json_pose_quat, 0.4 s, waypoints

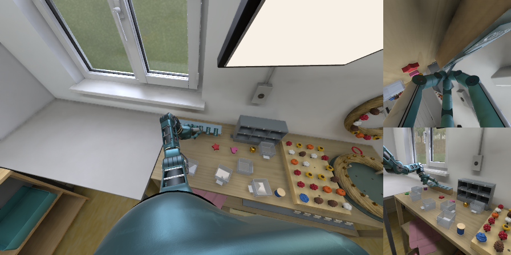R 567 -247 92, 12 -90 -42, 51 -31 80, 2, tips 0 -10 153, 8 5 153, -7 4 153. Base. Camera 102 -25 765, 59 -21 -78, -33 -94 0
{"arm": {"position": [0.567, -0.247, 0.092], "rotation": [0.528, 0.804, 0.256, -0.091], "gripper": 0.002, "thumb": [0.000, -0.010, 0.153], "index": [0.008, 0.005, 0.153], "middle": [-0.007, 0.004, 0.153]}, "base": [0.000, 0.000, 0.000]}

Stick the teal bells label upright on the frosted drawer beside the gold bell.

{"arm": {"position": [0.569, -0.248, 0.119], "rotation": [0.563, 0.792, 0.229, -0.062], "gripper": 0.000, "thumb": [0.000, -0.007, 0.151], "index": [0.004, 0.002, 0.151], "middle": [-0.005, 0.003, 0.151]}, "base": [0.000, 0.000, -0.001]}
